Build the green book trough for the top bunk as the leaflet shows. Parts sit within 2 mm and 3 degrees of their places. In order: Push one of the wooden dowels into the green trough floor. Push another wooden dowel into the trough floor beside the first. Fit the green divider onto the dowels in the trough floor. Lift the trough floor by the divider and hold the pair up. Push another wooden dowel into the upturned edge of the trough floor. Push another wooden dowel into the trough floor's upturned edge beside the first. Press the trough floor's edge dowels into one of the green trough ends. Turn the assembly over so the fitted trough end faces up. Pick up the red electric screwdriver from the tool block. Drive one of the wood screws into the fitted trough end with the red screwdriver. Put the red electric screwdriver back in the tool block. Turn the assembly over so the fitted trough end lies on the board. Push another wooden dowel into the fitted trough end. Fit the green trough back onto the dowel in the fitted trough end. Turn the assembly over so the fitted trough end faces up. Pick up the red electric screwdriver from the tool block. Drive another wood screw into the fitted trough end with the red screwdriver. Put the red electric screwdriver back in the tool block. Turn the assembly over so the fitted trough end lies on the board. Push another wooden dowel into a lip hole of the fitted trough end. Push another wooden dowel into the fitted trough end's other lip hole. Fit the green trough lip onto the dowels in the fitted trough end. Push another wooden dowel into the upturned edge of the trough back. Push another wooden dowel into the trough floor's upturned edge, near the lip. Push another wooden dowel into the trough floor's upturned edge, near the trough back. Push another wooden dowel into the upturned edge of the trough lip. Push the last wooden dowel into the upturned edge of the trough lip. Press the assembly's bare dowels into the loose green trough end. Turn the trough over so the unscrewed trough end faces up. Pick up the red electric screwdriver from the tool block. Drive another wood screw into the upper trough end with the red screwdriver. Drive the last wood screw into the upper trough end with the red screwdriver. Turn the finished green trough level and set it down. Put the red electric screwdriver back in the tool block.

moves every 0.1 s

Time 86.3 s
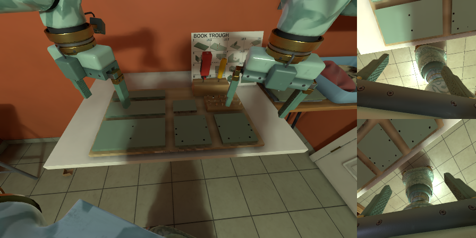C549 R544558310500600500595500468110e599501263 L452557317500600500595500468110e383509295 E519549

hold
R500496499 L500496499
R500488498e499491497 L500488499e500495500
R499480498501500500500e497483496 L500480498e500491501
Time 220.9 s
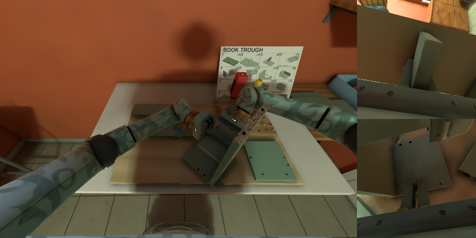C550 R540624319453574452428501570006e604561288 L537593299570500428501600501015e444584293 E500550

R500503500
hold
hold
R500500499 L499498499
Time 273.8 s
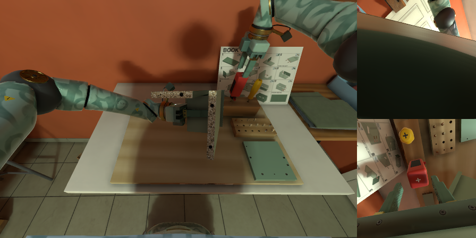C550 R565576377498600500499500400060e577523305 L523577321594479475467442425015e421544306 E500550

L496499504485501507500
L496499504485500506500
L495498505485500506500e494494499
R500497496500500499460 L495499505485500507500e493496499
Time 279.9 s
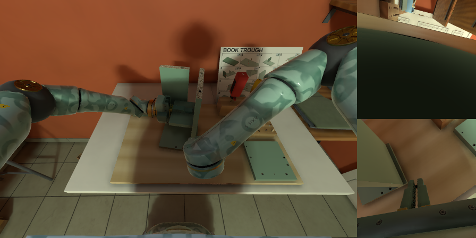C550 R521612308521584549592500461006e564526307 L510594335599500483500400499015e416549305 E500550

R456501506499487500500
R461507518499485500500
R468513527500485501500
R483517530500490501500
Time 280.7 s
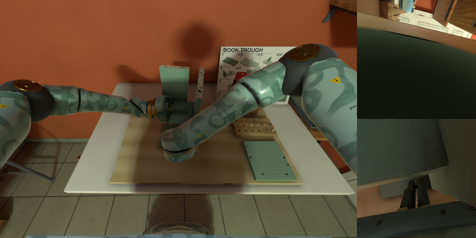C550 R503621322509585552599500484006e556533308 L510594335599500483500400499015e415549305 E500550

R500501500
hold
hold
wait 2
R501500500
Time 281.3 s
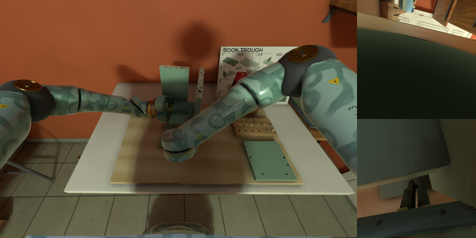C550 R503621322509585552599500484006e556533308 L510594335599500483500400499015e416549305 E500550

hold
hold
hold
R501502498
R501505496
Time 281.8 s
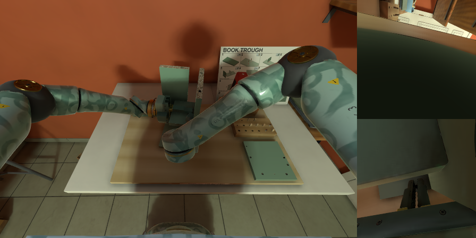C550 R503622322509585552599500484006e556534308 L510594335599500483500400499015e416549305 E500550

R501506496
R500505498
R500505500
R500505500
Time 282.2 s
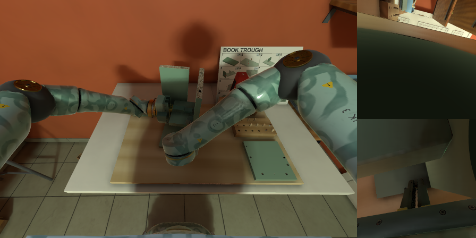C550 R503625321509585552599500484006e555536308 L510594335599500483500400499015e415549305 E500550

hold
hold
hold
hold
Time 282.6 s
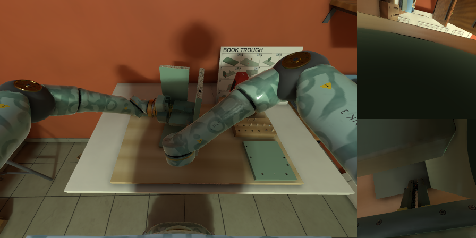C550 R503625321509585552599500484006e555536308 L510594335599500483500400499015e415549305 E500550

R500500500500499500510
R500500500501500500508
R500500500501500500500
hold
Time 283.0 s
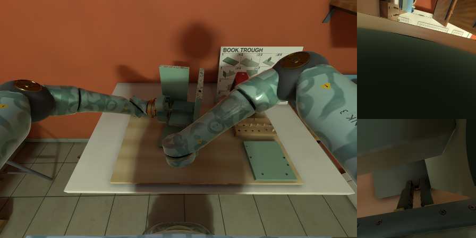C550 R503625321509585553599500484014e555536308 L510594335599500483500400499015e415549305 E500550

R500498500
R500491500
R500484499e505491500
R500487499
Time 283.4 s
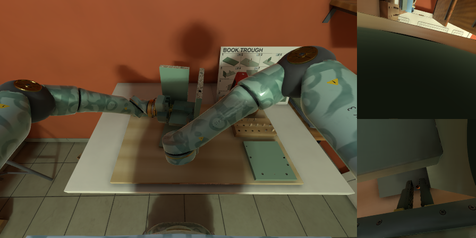C550 R503621321508585553599500484014e556534308 L510594335599500483500400499015e416549305 E500550

hold
hold
R500500500500500500486
hold
hold
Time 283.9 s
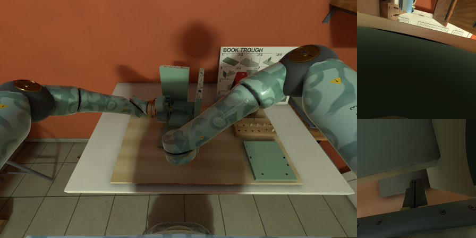C550 R503621321509585553599500484000e556533308 L510594335599500483500400499015e415549305 E500550

hold
hold
R498501500
R496502500
R497506500
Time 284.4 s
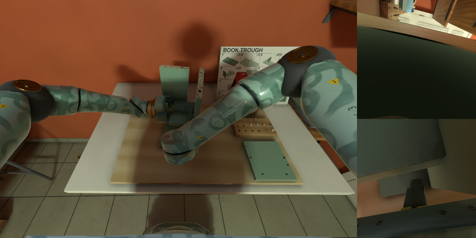C550 R503621321509585553599500484000e556534308 L510594335599500483500400499015e415549305 E500550

R499509500
R500511500
R500513500
R500512500
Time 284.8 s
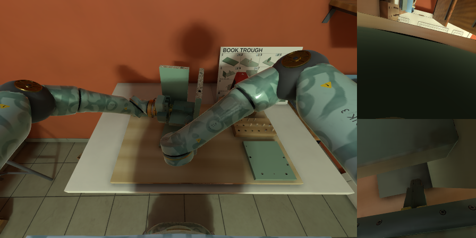C550 R502623322509584554599500484000e554536309 L510594336599500483500400499015e415549305 E500550

hold
hold
hold
R501500500
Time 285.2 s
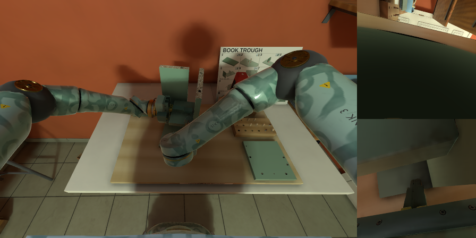C550 R502623321509584554599500484000e554536309 L510594336599500483500400499015e416549305 E500550

R501490498
R499483492
R499483482499501500517
R507492471497505500500
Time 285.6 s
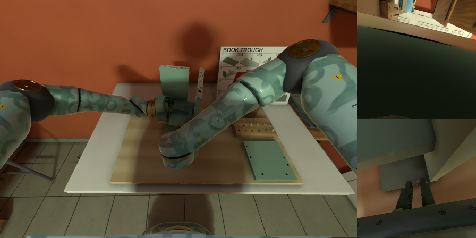C550 R502617316509585552599500483017e554531308 L510594335599500483500400499015e415549305 E500550

R518499465495509500500
R534503471494512500500e521506501
R547505483494514500500
R554503499495514500500
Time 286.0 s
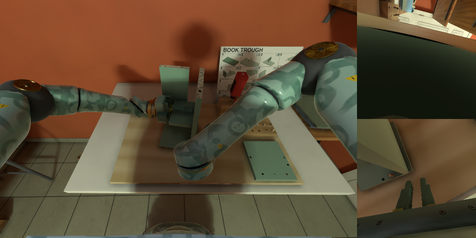C550 R518619306517589542594498466017e562532308 L510593335599500483500400499015e415549305 E500550

R554500511496512499500
R551497520497510499500
R548496526499509499500
R546494531500507499500
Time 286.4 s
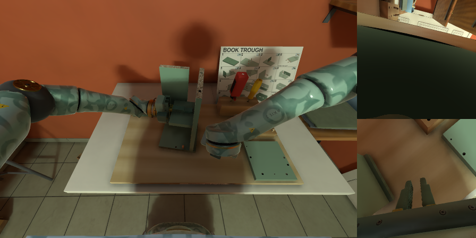C550 R539618315524590536588496453017e584529303 L510593335599500483500400499015e415549305 E500550

R544494534500506499500
R541493536501505499500
R539493538502503499500
R538493539503501499500
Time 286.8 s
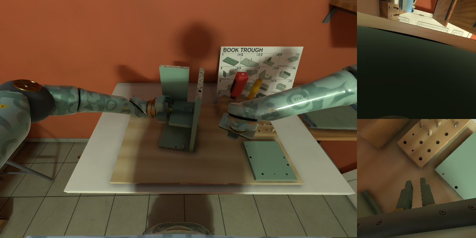C550 R557615331527589536585496448017e599525296 L510593335599500483500400499015e415549305 E500550

R538494540504500499500
R538496539504499500500
R539498539505499500500
R541501537506498499500
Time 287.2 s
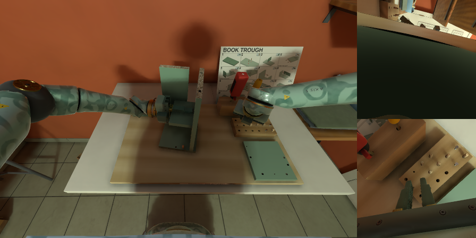C550 R572614346527587541585498448017e608526290 L510593335599500483500400499015e415549305 E500550

R540504533506498499500
R526508521
R510510508502499500500
R501507502
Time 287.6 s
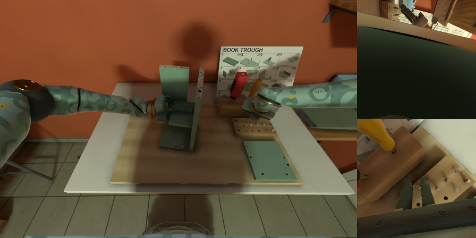C550 R584618355526585546587500450017e611529287 L510593335599500483500400499015e415549305 E500550

hold
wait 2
R499499499
R499500499
R500506499
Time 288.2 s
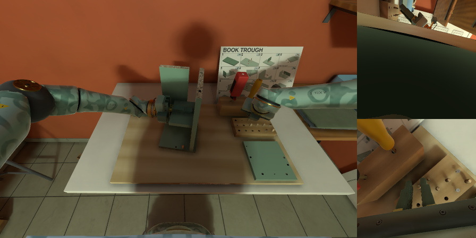C550 R583618355526585546587500450017e611530287 L510593335599500483500400499015e415549305 E500550

R500512498
R500514498
R500513499
R499508499
